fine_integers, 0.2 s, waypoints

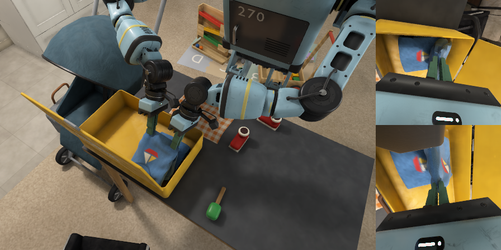R 539 -187 125, 50 10 -86, 87 2 50, 5. L 545 -84 126, 49 -11 -86, 87 -5 50, 7. Base. Camera 859 151 806, -49 -29 -82, -51 86 0
53888,-18665,12539,19124,20064,6171,485,54475,-8359,12583,19665,18176,4093,689,0,0,0

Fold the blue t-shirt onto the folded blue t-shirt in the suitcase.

52806,-18705,11813,19540,20457,5573,0,53408,-8330,11916,20136,18401,3559,689,8,25,1
